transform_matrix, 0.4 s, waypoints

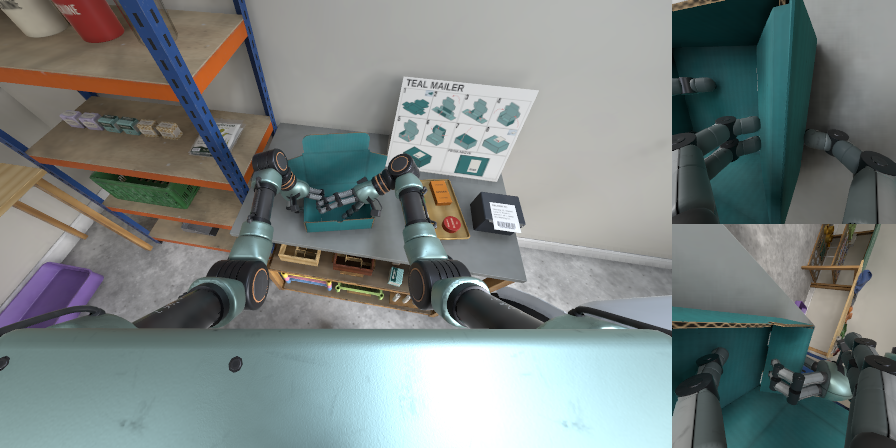R 516 2 76, -19 80 -56, -31 50 81, 126, tips 0 -72 146, 12 74 146, -12 74 147. L 566 85 18, 3 -37 -93, -7 92 -38, 41, tips 0 28 129, 12 -30 131, -12 -30 131. Base. Head 0 60. Camera 114 0 688, 50 0 -86, 0 -100 0
right matrix: -0.932 -0.308 -0.192 0.516 -0.330 0.496 0.804 0.002 -0.152 0.812 -0.563 0.076; gripper: 0.126; thumb: 0.000 -0.072 0.146; index: 0.012 0.074 0.146; middle: -0.012 0.074 0.147
left matrix: -0.997 -0.068 0.027 0.566 -0.073 0.924 -0.374 0.085 0.000 -0.375 -0.927 0.018; gripper: 0.041; thumb: 0.000 0.028 0.129; index: 0.012 -0.030 0.131; middle: -0.012 -0.030 0.131
base: 0.000 0.000 0.000
head: 0.001 1.047

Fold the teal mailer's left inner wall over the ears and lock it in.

right matrix: -0.932 -0.299 -0.205 0.515 -0.331 0.476 0.814 0.003 -0.146 0.827 -0.543 0.063; thumb: 0.000 -0.099 0.131; index: 0.012 0.073 0.147
left matrix: -0.997 -0.069 0.025 0.567 -0.073 0.925 -0.374 0.092 0.003 -0.374 -0.927 0.013; gripper: 0.036; thumb: 0.000 0.024 0.129; index: 0.012 -0.029 0.131; middle: -0.012 -0.029 0.131
